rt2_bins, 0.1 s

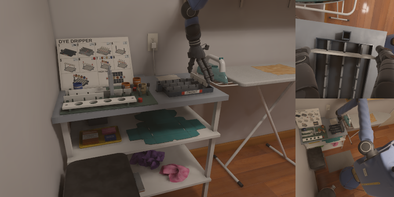R -69 -958 72, -26 3 -97, 2 100 2, 152, tips 0 -103 170, 15 95 175, -15 101 173. Base. Camera 619 -34 402, -34 -86 -39, -93 37 0

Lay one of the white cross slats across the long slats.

0 128 127 126 128 128 128 0 128 130 129 128 126 128 128 126 128 128 128 128
